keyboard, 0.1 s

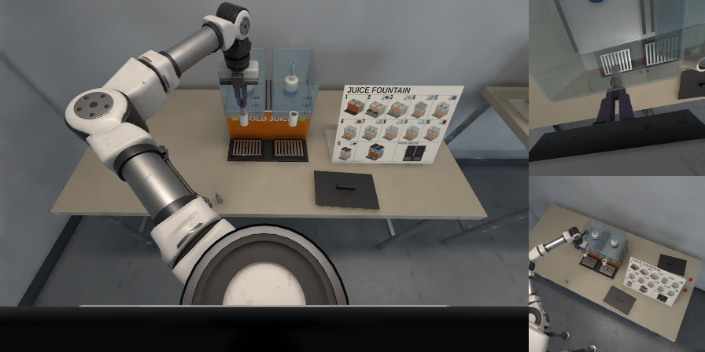R -73 450 571, 0 100 1, 100 0 -1, 9. Base. Head 0 58. Camera 724, 0 85 53, 100 0 0

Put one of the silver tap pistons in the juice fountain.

> f8 x9
